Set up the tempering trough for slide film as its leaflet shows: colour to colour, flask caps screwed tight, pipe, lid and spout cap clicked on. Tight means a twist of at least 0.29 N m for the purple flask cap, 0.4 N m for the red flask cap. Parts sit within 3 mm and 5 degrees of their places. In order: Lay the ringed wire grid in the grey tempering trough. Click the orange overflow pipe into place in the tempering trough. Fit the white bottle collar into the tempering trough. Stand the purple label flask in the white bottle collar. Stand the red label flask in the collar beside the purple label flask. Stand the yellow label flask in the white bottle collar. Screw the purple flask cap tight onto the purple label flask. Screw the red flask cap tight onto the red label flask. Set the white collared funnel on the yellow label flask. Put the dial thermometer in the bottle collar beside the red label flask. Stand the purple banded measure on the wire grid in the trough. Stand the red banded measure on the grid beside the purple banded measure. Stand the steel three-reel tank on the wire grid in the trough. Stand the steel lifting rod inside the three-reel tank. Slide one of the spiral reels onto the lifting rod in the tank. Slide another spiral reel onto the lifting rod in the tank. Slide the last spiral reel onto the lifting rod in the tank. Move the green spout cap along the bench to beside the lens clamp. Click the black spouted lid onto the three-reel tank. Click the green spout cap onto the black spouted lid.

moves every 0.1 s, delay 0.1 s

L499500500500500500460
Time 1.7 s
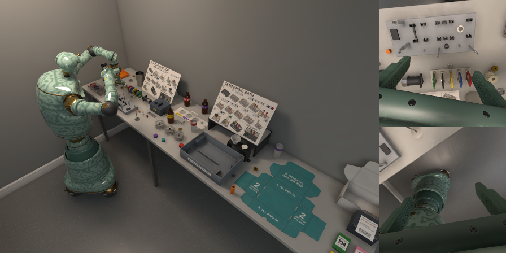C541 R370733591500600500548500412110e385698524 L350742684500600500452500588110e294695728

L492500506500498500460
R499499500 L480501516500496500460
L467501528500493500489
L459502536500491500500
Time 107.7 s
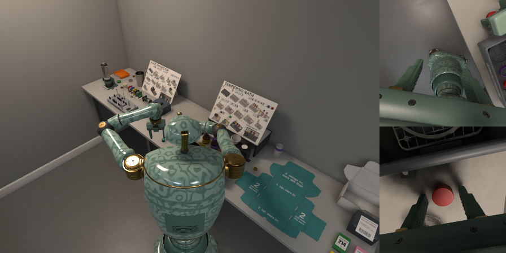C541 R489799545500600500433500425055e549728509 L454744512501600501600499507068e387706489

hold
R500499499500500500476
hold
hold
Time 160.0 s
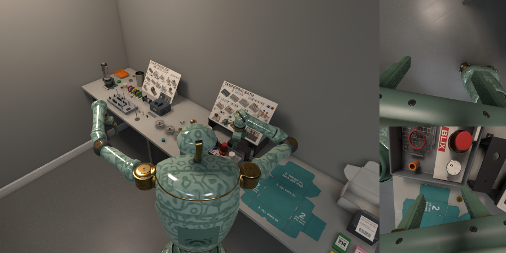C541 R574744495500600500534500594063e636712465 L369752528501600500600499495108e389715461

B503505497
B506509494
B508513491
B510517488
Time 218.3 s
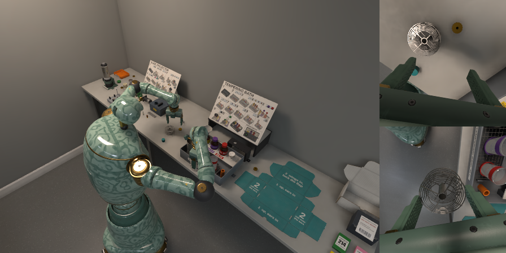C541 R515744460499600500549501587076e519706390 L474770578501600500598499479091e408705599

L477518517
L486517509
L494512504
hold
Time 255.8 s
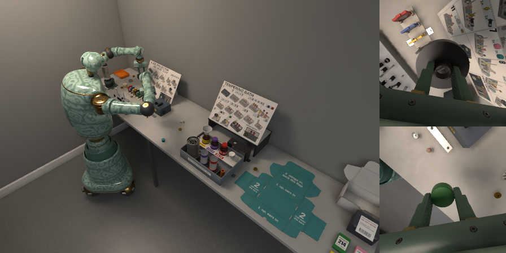C541 R426750613500600499596500529038e436713544 L397745716499600501600500510030e328701733

L522490442500494499500
L522490441500495499500
L523491441499495500500
L523492441499494500500
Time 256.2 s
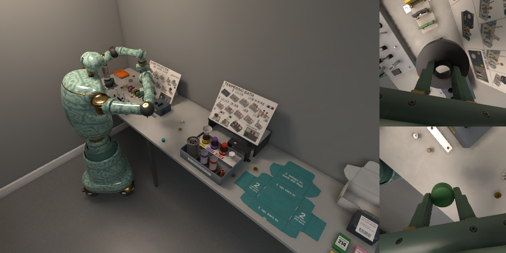C541 R426751613500600499596500529038e436713544 L407741692500600501598500518030e343694722

R500499500 L520497446500494499500
L517505454500495499500
L512513467500496499500
L506517483
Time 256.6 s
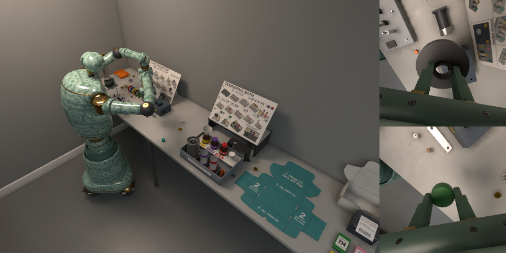C541 R426750613500600499596500529038e436713545 L416740669500600501596500526030e356690708

L502514495499499500500
hold
hold
hold
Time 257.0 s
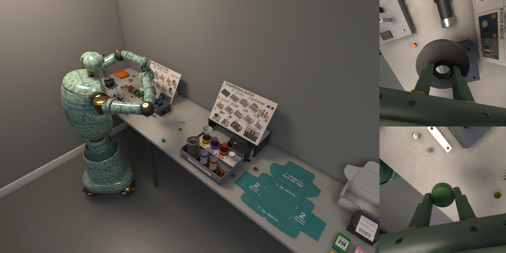C541 R426750613500600499596500529038e436713544 L418745665499600500596501529030e358693705

hold
L499500500 B501497498
B504488491
B509474480
B513461470
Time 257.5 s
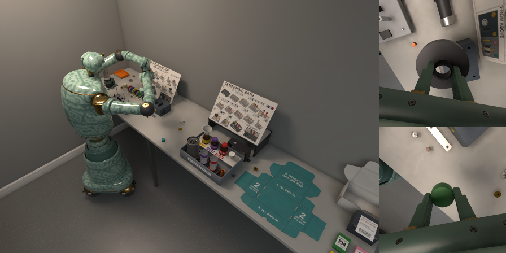C541 R427750612500600499596500528038e437713542 L419745663500600500596500528030e361694704

B515451462
B517445457
B518442455
B517443456
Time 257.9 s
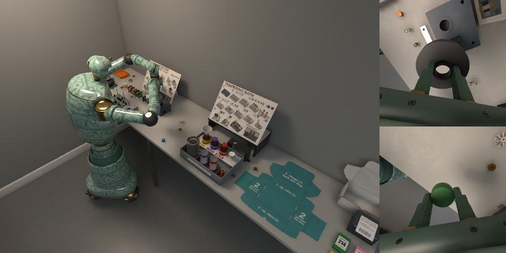C541 R443750585500600499598500518038e445713516 L440745637499600500598500518030e386694684

B516447459
B514456465
B511467474
B506480484
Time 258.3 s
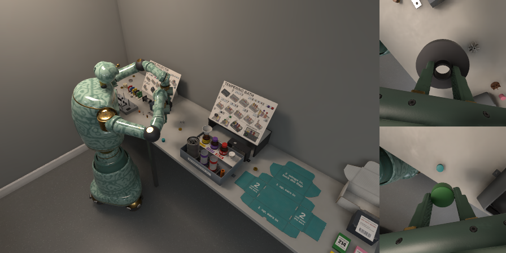C541 R458751553500600500600500506038e451713484 L461745605499600501600501506030e413693659

B503492493
B503495496
B506492493
L501500499 B510486487
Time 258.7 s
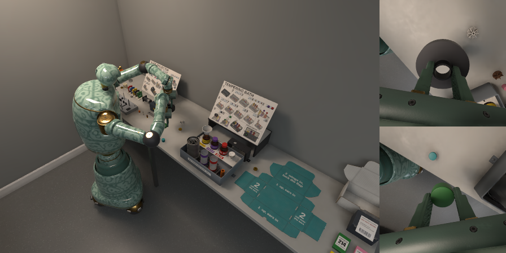C541 R460750545500600499600500503038e452713476 L465745597500600500600500503030e419693652

B513481481
B516475477
B518472475
B520470472
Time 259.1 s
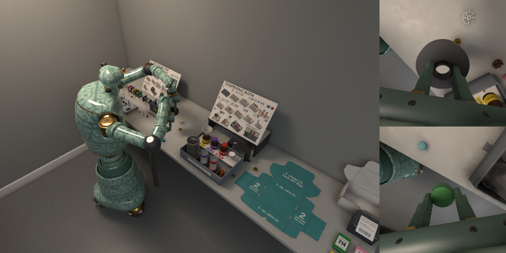C541 R467750533500600499600500498038e455713465 L474745585500600500600500498030e430694642

B522467470
B522466469
B522466469
B522467469
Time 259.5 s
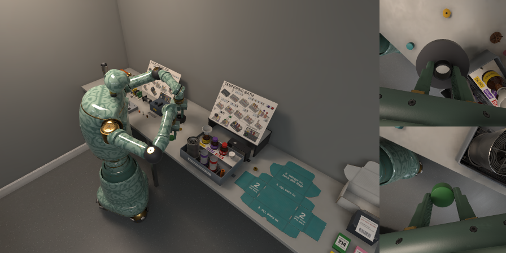C541 R476750512500600499599500489038e458713445 L488746563500600500599501489030e449694624

B521469471
B519471473
B516475477
B513480481
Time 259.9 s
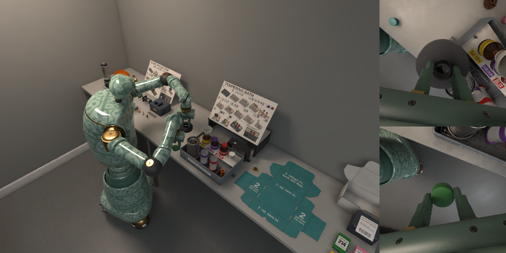C541 R483750491500600500598500481038e459713425 L499746540500600500598501481030e466694604

B511484485
B507489490
hold
hold
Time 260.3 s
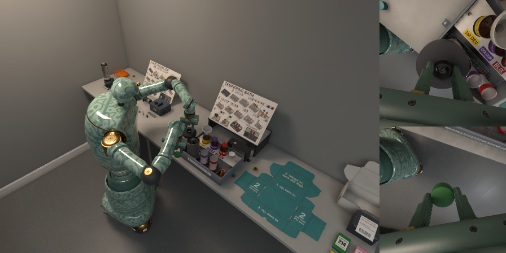C541 R486750479500600500597500476038e459713415 L504745528500600501597501476030e474694593

hold
hold
hold
hold
